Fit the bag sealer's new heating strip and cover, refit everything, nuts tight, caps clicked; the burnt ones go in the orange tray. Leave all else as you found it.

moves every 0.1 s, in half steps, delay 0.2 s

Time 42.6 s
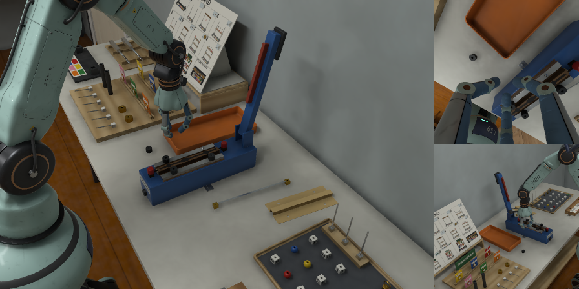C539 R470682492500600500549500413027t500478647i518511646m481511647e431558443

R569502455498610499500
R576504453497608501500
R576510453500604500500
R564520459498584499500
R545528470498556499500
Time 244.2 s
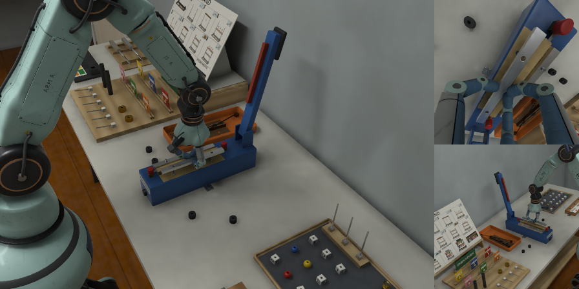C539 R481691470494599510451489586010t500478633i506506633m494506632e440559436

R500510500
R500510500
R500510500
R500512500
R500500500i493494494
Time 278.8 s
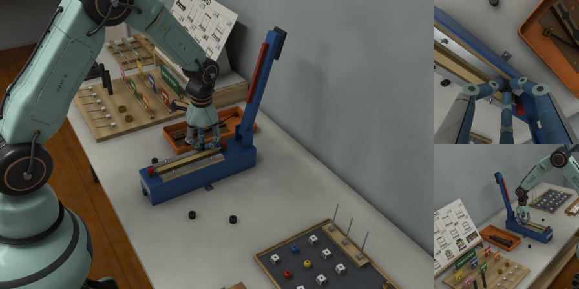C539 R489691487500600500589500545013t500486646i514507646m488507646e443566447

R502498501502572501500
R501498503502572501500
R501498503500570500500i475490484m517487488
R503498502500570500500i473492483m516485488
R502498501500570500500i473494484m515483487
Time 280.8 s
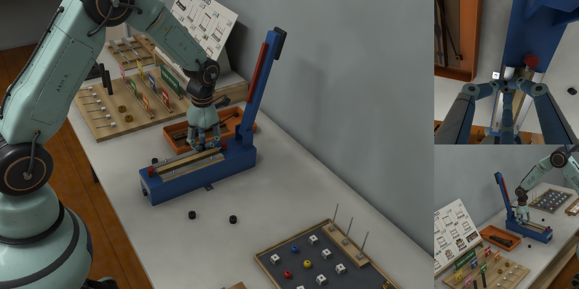C539 R489691488500600500523500403012t500486646i512504645m487509646e443566447

Rt501517490
Rt501515492i478497487m517481487
Rt500506497i490501496m507492496
Rt500499500i500501500m499500500
Rt500497500i502502500m497501500
R498500499t500496500i503503500m496501500
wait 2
Rm499500500
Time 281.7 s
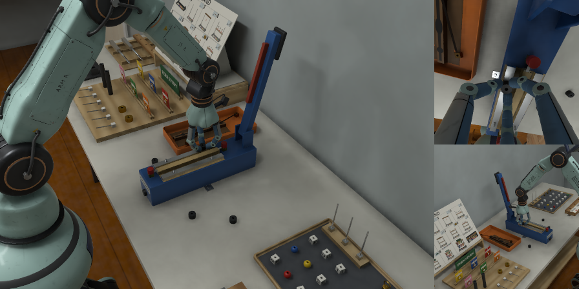C539 R489691488500600500525500403019t500483646i515506646m484511646e443566447

Ri501501500
Rt500499500i502502500
Rt500498501i502503501m499499500
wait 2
R500482500i501502501
R499464494t500499500i502502501m499501500
R497462466500496500500i501501500
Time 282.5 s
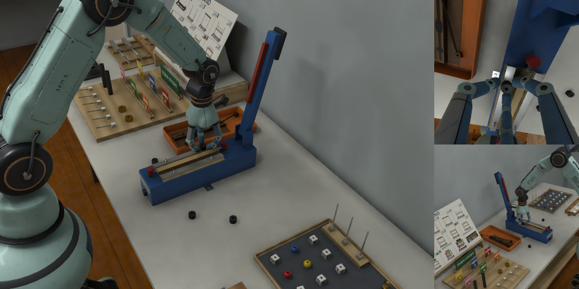C539 R489690488500600500525500403025t500480647i518510646m482510646e443565446

R492472434500490500500t500499500i501501500
R489482407500484500500t500499500
R485492391500482500500t500499500i501501500m499500500
R486500386500480500500
R484508385497478501500
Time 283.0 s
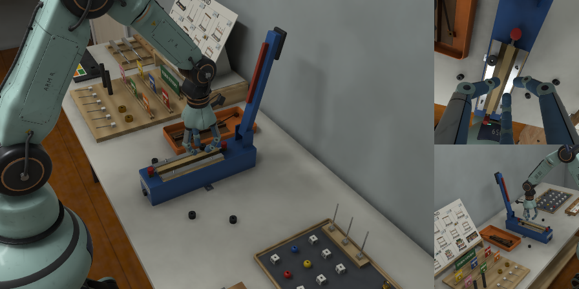C539 R486683469500600501535501406028t500478647i519511647m481511646e436557435

R486524393497478501500
R488544402497478501500
R492568424497480501500
R495580451498484499500
R496570473498490499500
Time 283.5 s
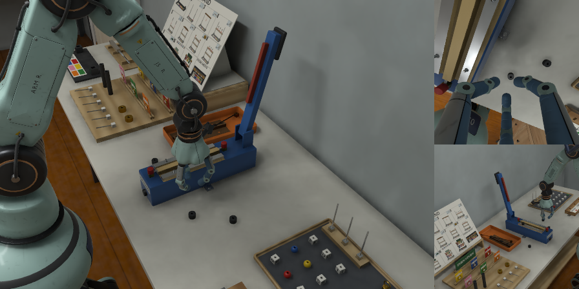C539 R482692442500600501553501415029t500478647i519511647m481511646e438556427

R498548489498494499500
R498522499
R499508502
hold
hold
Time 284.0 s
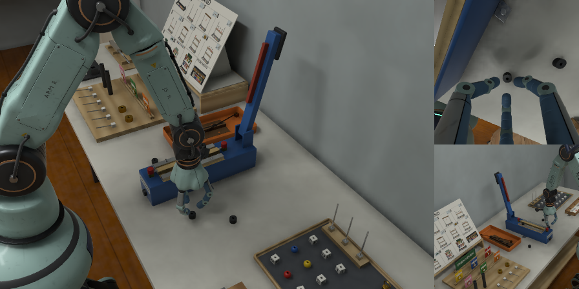C539 R482703438500600500557500418029t500478647i519511647m481511646e447561429

hold
R500510500
R500520500
R502526501
R502528501
R500526500
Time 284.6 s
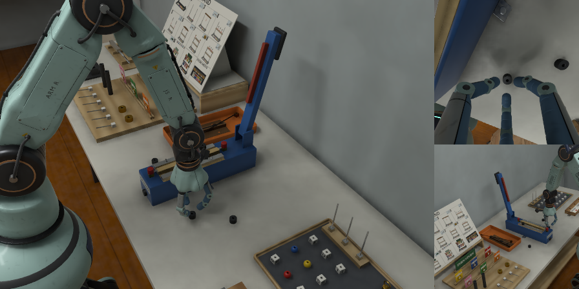C539 R482706438500600500557500418029t500478647i519511647m481511646e450563430

R502520501
R502512501
R500504500
hold
Rt500505500i496497500m504498500
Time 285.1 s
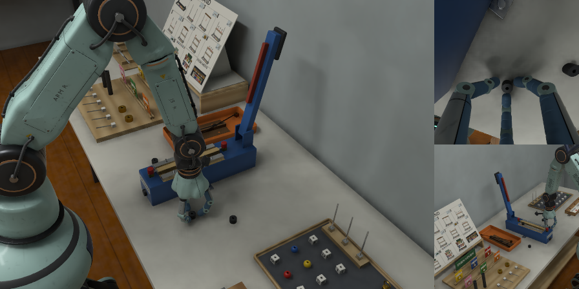C539 R482712439500600500557500418029t500478647i519511647m481511646e453567431

hold
Rt500505500i496497500m504498500
Rt500505500i495497500m504498500
Rt500504500i495498500m504498500
Rt500501500i499500500m501500500
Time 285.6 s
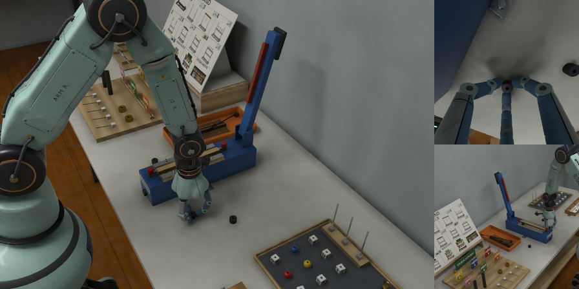C539 R482711439500600500557500418020t500483647i516509647m484509647e453566431

Rt500504498i494497497m506497497
Rt500508495i489494493m511494493
Rt500511494i486492491m514492492
Ri487492492m513493493
Rt500509496m512493494
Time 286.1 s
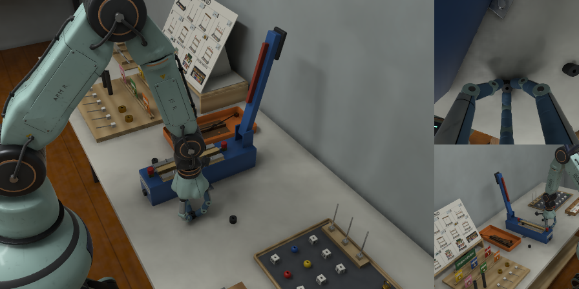C539 R482711439500600500557500418014t500486646i514508646m486508646e453566431

hold
Rm512494494
R500498500
R500482500500498500500
R500464500500490500500
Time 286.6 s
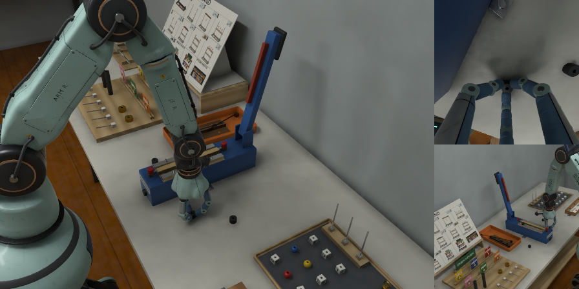C539 R482711439500600500557500418014t500486646i514507646m487507646e453566431

R500458500500462500500
R500458500500430500500
R499458502500408500500
R498458503499396502500
R497460505499390502500
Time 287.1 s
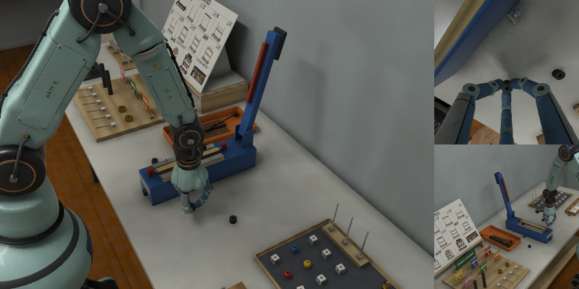C539 R482702439501600500583500444014t500486646i514507646m487507646e445560428

R497464505500390500500
R495466507500390500500
R495466507500388500500
R494470508500390500500
R494470513500390500500
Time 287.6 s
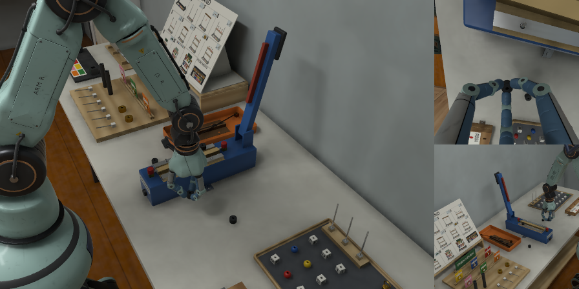C539 R481692440500600500591500542014t500486646i514507646m487507646e436554426

R491472516500390500500
R490474518500388500500
R488478518500388500500
R487482523500390500500
R486488524500390500500
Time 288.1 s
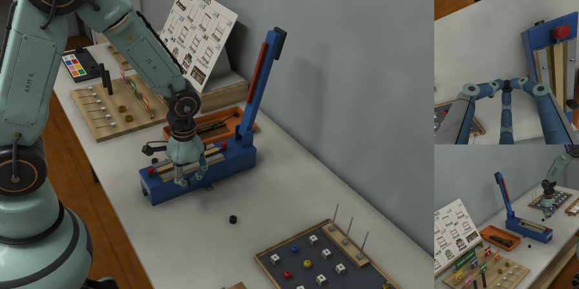C539 R479684444500600500511500599014t500486646i514507646m487507646e429551425

R485492526500390500500
R482496529500390500500
R481500531500390500500
R481502531500390500500
R480504532501392498500
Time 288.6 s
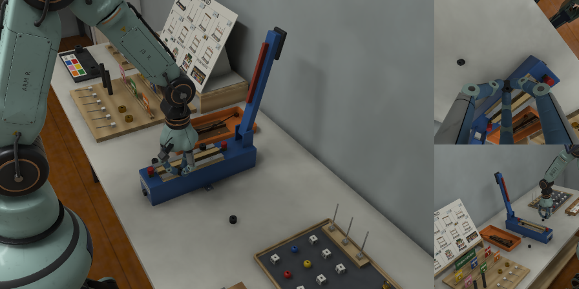C539 R475681451500600500420500560014t500486646i514507646m487507646e427550426

R481508535503396499500
R480512532500404500500
R487518523500428500500
R494522513500454500500
R498524503502478501500
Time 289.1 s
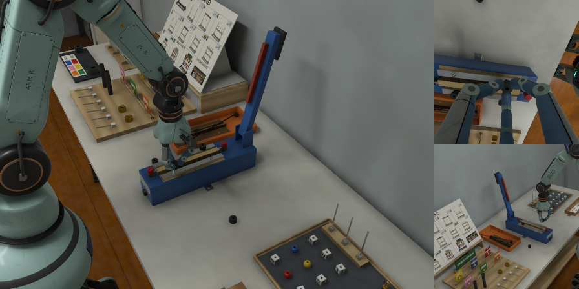C539 R470684460500600500404500470014t500486646i514507646m487507646e427551429

R500522500
R500522500
R500520500
R500512500
R498504499
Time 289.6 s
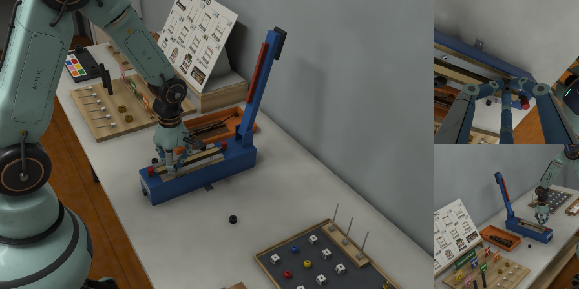C539 R469689461499600500410500457014t500486646i514507646m487507646e431553432

hold
hold
R498502499500524500500t500514492i481490489m518491489
R498502499500552500500t500517490i478488486m521489486
R498502499499580502500m521489486
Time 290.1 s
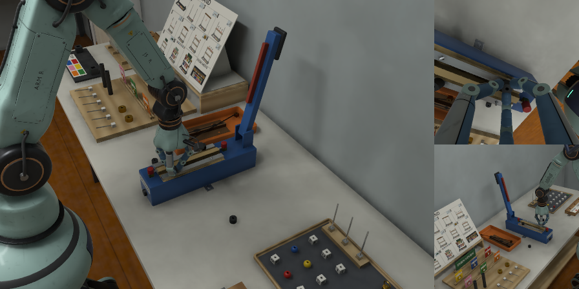C539 R469690461500600501407500463014t500486646i514507646m487507646e432554433

R498502499499600502500i478488485
R498502499499612502500
R498502499500614500500
R498502499500614500500
R498502499499614502500
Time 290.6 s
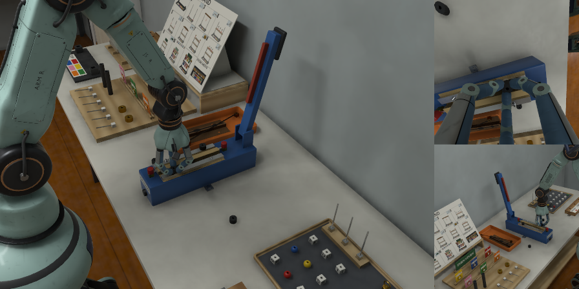C539 R469691461500600501413500549013t500486645i514507645m487507645e432554433

R498502499499616502500
R497502501500614500500
R497502501500614500500
R499502502502614501500
R499502502502614501500
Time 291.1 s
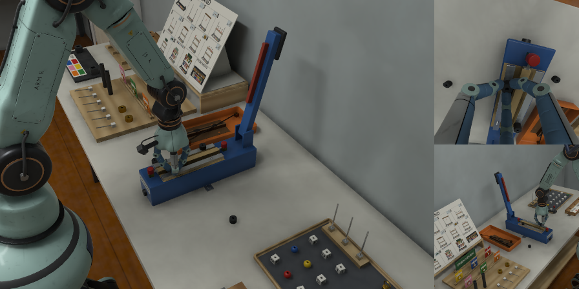C539 R469691461500600500500500600013t500486645i513507645m487507645e432554433

R500502500499616502500
R499502502499614502500
R499502502500614500500
R500502500500614500500
R500502500500614500500
